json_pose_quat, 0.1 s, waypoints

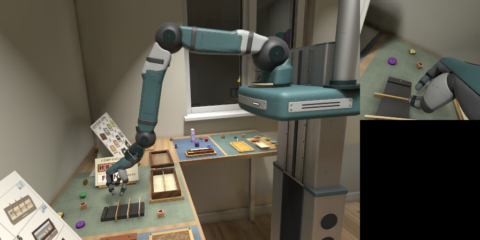R 625 -42 74, 6 17 -98, 94 -35 0, 8, tips 16 30 123, 16 61 125, 6 44 73. Base. Camera 450 727 503, -10 -97 -21, -99 11 -5
{"arm": {"position": [0.625, -0.042, 0.074], "rotation": [0.053, -0.818, -0.567, -0.076], "gripper": 0.008, "thumb": [0.016, 0.030, 0.123], "index": [0.016, 0.061, 0.125], "middle": [0.006, 0.044, 0.073]}, "base": [0.000, 0.000, 0.000]}

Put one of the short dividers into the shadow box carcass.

{"arm": {"position": [0.626, -0.042, 0.062], "rotation": [0.048, -0.817, -0.570, -0.074], "gripper": 0.010, "thumb": [0.016, 0.029, 0.125], "index": [0.016, 0.064, 0.126], "middle": [0.006, 0.044, 0.074]}}
